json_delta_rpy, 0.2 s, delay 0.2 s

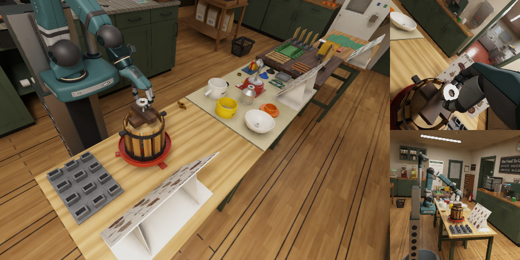R 482 80 1092, 0 1 -100, 99 14 0, 42, tips 15 16 124, 22 73 125, 4 73 125. Base. Camera 989 -292 1585, -39 59 -71, 75 65 13

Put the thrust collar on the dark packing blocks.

{"arm": {"position": {"x": 0.7, "y": -0.2, "z": -11.8}, "rotation": {"roll": 1.0, "pitch": 0.2, "yaw": -1.0}, "grip": 0.28}}
